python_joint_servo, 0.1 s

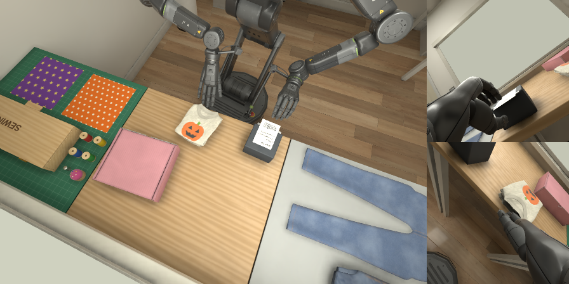R joints 71 15 -108 104 38 -69 84, 359 35 24, -18 -7 -98, 92 34 -20, 28, tips 55 104 74, 27 143 96, 4 150 106, -17 145 98, -40 123 85. L joints -5 68 -54 114 -74 -65 129, 378 344 80, 79 8 -61, -61 -6 -79, 34, tips 15 -23 124, 21 -71 125, 5 -72 125, -12 -72 122, -28 -74 109. Torso joints 326. Base. Camera 845 351 779, -30 -21 -93, -54 84 -1
right.servo_j([1.237, 0.265, -1.885, 1.815, 0.658, -1.201, 1.466])
right.gripper.move(0.028)
right.move_thumb(0.055, 0.104, 0.074)
right.move_index(0.027, 0.143, 0.096)
right.move_middle(0.004, 0.150, 0.106)
right.move_ring(-0.017, 0.145, 0.098)
right.move_little(-0.040, 0.123, 0.085)
left.servo_j([-0.087, 1.183, -0.942, 1.996, -1.287, -1.143, 2.253])
left.gripper.move(0.034)
left.move_thumb(0.015, -0.023, 0.124)
left.move_index(0.021, -0.071, 0.125)
left.move_middle(0.005, -0.072, 0.125)
left.move_ring(-0.012, -0.072, 0.122)
left.move_little(-0.028, -0.074, 0.109)
torso.move(0.326)
base.move(0.000, 0.000, 0.000)

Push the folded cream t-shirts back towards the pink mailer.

right.servo_j([1.250, 0.255, -1.895, 1.783, 0.675, -1.174, 1.457])
right.move_thumb(0.056, 0.104, 0.074)
right.move_index(0.027, 0.144, 0.097)
right.move_middle(0.004, 0.153, 0.102)
right.move_ring(-0.017, 0.145, 0.097)
left.servo_j([-0.087, 1.181, -0.943, 1.991, -1.289, -1.142, 2.254])
left.move_thumb(0.015, -0.022, 0.125)
left.move_middle(0.004, -0.071, 0.125)
left.move_little(-0.027, -0.075, 0.109)
torso.move(0.327)
